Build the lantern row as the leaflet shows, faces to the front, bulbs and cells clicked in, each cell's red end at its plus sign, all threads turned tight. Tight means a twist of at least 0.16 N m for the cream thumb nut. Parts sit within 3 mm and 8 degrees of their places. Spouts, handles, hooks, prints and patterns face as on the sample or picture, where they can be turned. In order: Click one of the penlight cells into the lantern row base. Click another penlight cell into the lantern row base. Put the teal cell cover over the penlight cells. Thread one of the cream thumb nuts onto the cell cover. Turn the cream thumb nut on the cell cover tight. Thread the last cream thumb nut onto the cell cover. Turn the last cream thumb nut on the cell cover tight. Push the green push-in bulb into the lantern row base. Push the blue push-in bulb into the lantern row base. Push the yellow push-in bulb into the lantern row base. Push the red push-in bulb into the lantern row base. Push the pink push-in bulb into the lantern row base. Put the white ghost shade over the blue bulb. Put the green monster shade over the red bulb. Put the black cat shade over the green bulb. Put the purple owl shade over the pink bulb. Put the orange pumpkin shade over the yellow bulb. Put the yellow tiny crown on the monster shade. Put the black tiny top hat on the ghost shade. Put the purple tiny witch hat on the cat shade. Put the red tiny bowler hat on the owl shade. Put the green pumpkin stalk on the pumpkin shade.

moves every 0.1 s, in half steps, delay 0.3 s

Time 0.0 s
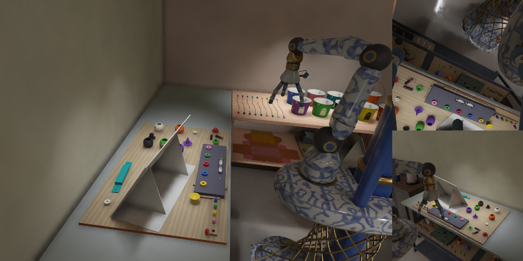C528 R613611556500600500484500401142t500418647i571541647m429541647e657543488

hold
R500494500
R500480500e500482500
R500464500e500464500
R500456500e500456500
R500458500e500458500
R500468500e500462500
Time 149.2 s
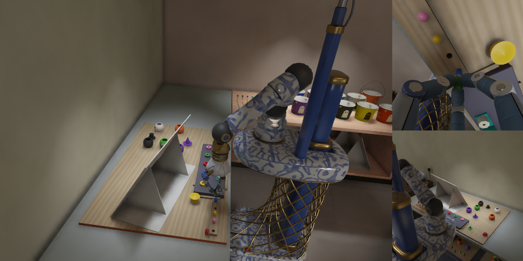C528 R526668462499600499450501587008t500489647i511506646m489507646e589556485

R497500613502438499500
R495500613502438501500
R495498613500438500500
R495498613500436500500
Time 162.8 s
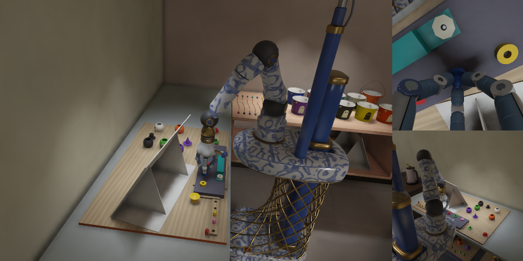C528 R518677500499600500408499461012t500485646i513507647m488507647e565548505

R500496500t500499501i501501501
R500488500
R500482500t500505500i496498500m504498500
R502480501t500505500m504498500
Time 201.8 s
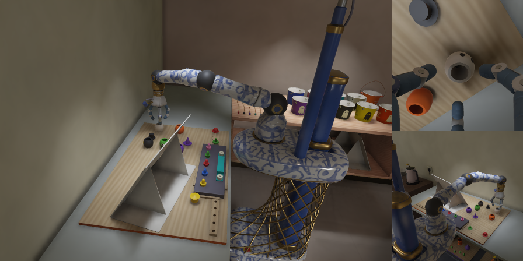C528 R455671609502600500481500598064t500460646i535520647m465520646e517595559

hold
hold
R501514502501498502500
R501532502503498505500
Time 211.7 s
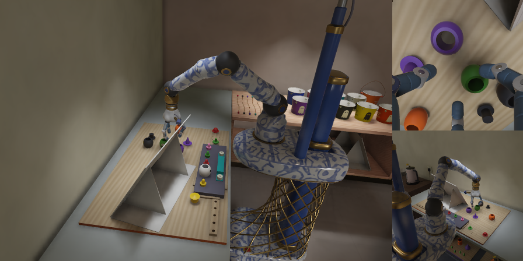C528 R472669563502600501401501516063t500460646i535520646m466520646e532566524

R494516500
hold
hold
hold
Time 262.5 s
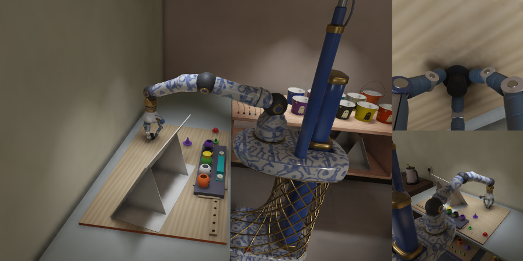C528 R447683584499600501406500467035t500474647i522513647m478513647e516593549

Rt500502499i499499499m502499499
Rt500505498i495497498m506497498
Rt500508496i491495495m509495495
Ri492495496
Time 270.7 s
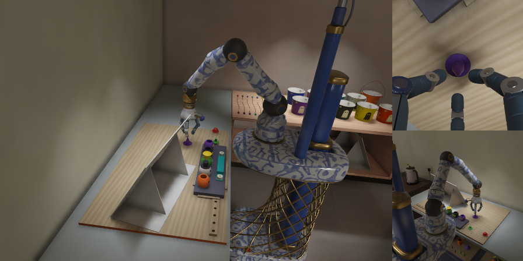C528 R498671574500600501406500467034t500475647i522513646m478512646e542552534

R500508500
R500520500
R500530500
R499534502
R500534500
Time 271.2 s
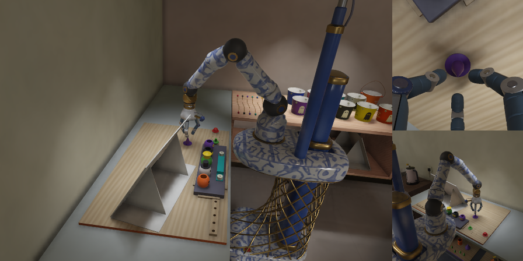C528 R497673574499600501406500467034t500475647i522513646m478512646e541553534

R500534500
R500528500
R500520500e487512501
R500510500e492508498
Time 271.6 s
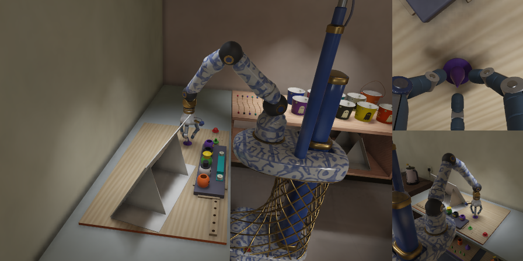C528 R497679574500600501406500467034t500475647i522513646m478512646e537556535

Re498504499
hold
hold
Rt500505500i496497500m504498500
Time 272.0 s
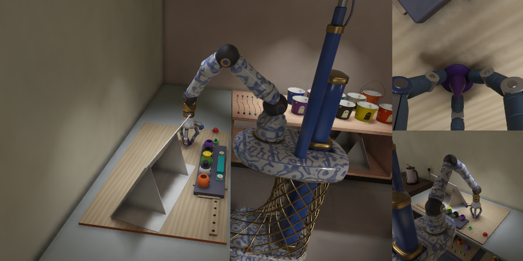C528 R497684574500600501406500467034t500475647i522513646m478512646e535559536

Ri492495500m508495500
Rt500505500i496498500m504498500
Rt500505500i496498500m504498500
Rt500501500i499500500m501500500
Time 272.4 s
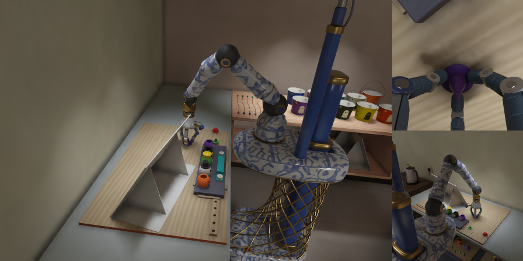C528 R497684574499600501406500467027t500478647i518510647m481511647e535559536

Rt500503498i495497498m505497498
Rt500506497i491495496m509495496
hold
hold
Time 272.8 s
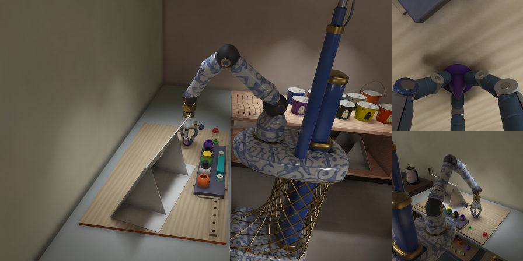C528 R497684574499600501406500467021t500481647i516509647m484509647e535559536

hold
R500480500
R501458498
R503432497
R507416491500498500500
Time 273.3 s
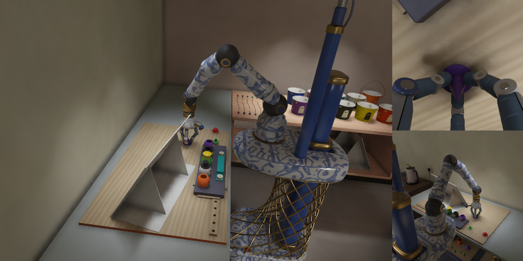C528 R497683574500600501406500467018t500482646i515508646m485509646e535559536

R523416469498494499500e566450473
R538428444498490499500e578448468
R553450423501488498500e583450471
R561472415501486498500e581456479
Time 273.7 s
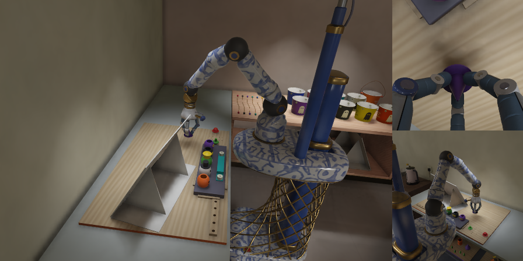C528 R499666571499600500406499465018t500482646i515508646m485509646e547548532

R562488412501486498500
R562498412501486498500
R559502417499486498500
R551504429498488499500
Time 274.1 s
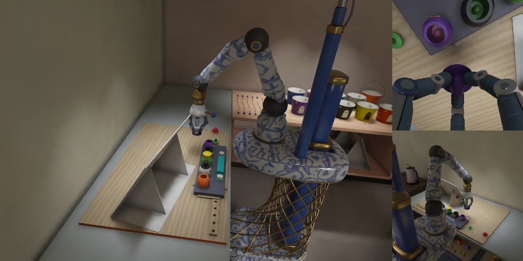C528 R512659553499600501410499456018t500482646i515508646m485509646e565539527

R533516455498492499500
R514524479
R504518495
hold
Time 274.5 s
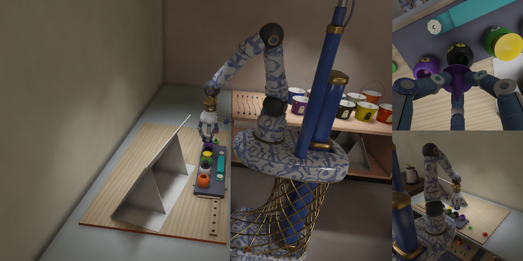C528 R522660539499600500414499449018t500482646i515508646m485509646e574535527

R500500500
hold
Ri493495496m507495496
R500510500
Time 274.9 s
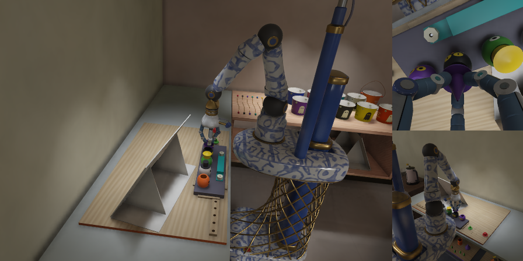C528 R523663538499600500414499449018t500482646i515508646m485509646e573536526

R498520499501500502500
R498522499
R500520500
R500516500
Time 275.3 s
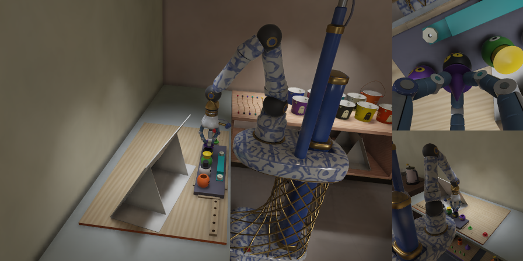C528 R522665538499600500414499449018t500482646i515508646m485508646e571537525

R502512501
R502506501
R499502502
hold
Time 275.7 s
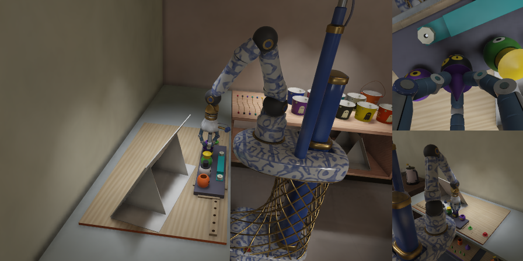C528 R522669538498600500414499449018t500482646i515508646m485508646e568538524

hold
R500500500t500503499i495497498m505497498
R500498500t500501499i498499499m502499499
Rt500499500i501500500m499500500
R500496500t500499500i501501500m499501500
R500494500t500498500i501501500m498501500
R500494500t500498500i502501500m498501500
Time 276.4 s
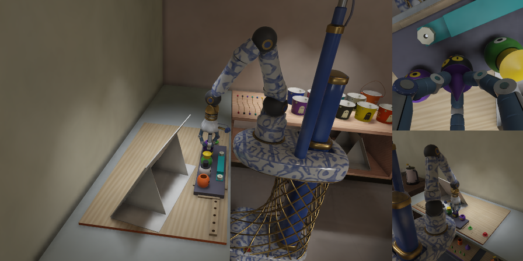C528 R522669538498600500414499449020t500481646i515508646m485508646e567539524

R500496500t500497500i503502500m497502500
Ri504502500m497502500
Rt500498500i503502500m497502500
Ri502502500
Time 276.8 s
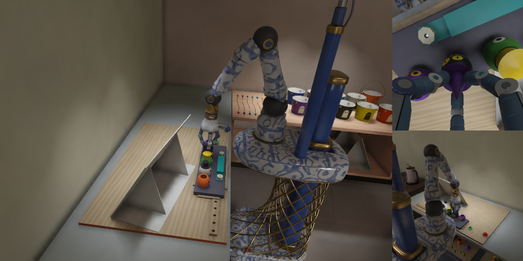C528 R522668538498600500414499449024t500479646i517509646m483509646e568538524

R500498500t500499500
R500482500
R501462504e535486508
R506448523
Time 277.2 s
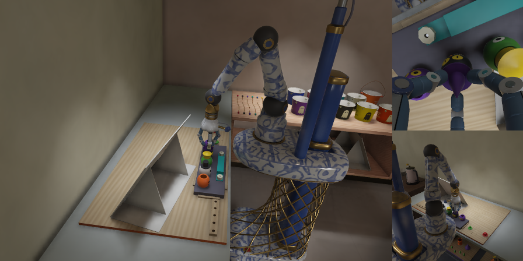C528 R522668538498600500414499449031t500476646i520512646m479511646e568538524

R511444543t500497500i503501500m498502500
R517464571
R522490593
R521504602
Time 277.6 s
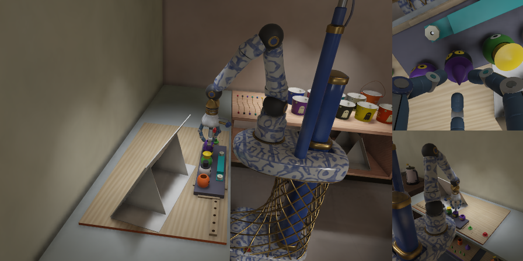C528 R523659541498600500414498449032t500476646i521512646m479512646e578534531

R521506603m499500500
R523508604
R522508606
R522510606502500499500e451514518
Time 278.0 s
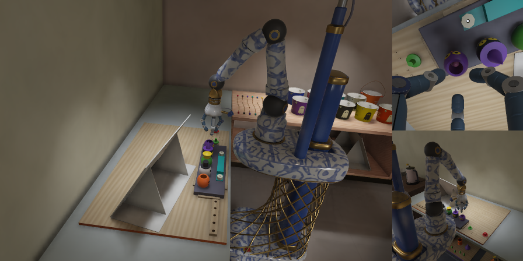C528 R528656561498600500414498449037t500473646i523513646m477513646e577533538

R520510605
R520508605
R523510604501500498500
R523514602
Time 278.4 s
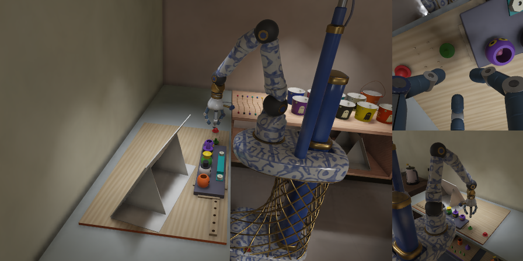C528 R532658581498600500414499449038t500473646i523513646m477513646e571534542

R521522595
R515542571
R511560543e453536547
R505554518e464530531
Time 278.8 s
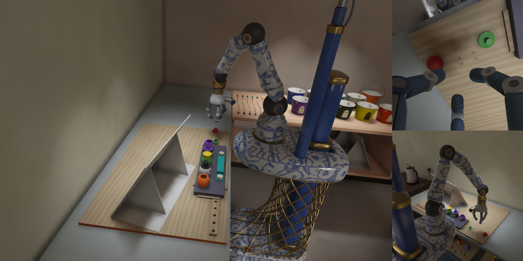C528 R537661606500600500414500448038t500473646i523513646m477513646e558540555

R501538504
R500520500502500501500
R500506500
hold
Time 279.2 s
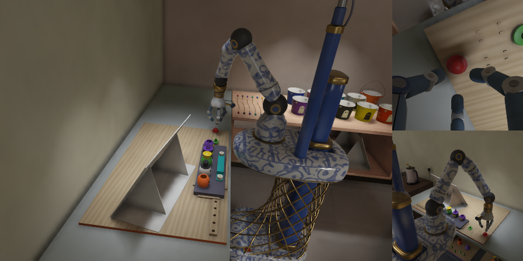C528 R539672614500600500414500448038t500473646i523513646m477513646e550547563

hold
R500516500
R500532500
R499540502
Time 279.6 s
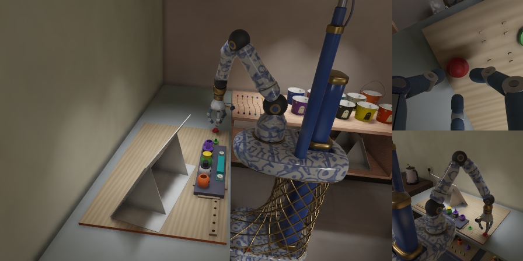C528 R539674614500600501414500448038t500473646i523513646m477513646e550547563

R498536499
R500528500
R500518500
R500508500
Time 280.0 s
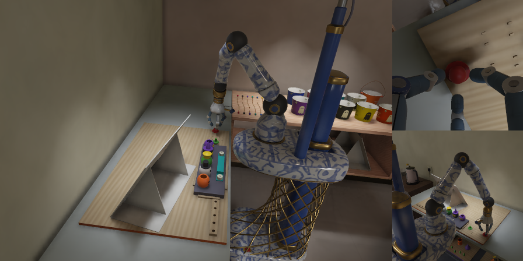C528 R539680614500600501414500448038t500473646i523513646m477513646e546551568

hold
hold
Rt500502500i498499500m502499500
Rt500508500i493496500m507496500
